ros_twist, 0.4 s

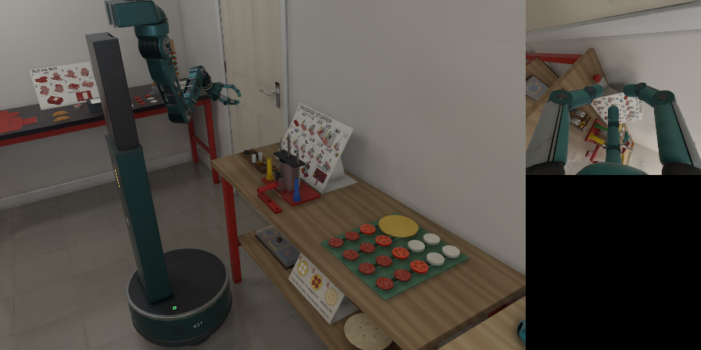R 505 203 261, 81 -37 -46, 13 -65 75, 36, tips 0 -26 152, 23 13 152, -22 13 153. Base. Camera -345 -1714 906, 40 79 -46, 88 -48 -5

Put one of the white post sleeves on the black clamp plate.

twist: {linear: {x: 0.011, y: -0.116, z: -0.077}, angular: {x: 0.69, y: 0.12, z: -1.06}}
gripper: {position: 0.036}
thumb: {thumb_x: 0.000, thumb_y: 0.000, thumb_z: 0.000}
index: {index_x: 0.000, index_y: 0.000, index_z: 0.000}
middle: {middle_x: 0.000, middle_y: 0.000, middle_z: 0.000}
cmd_vel: {linear: {x: 0.000, y: 0.000}, angular: {z: 0.000}}
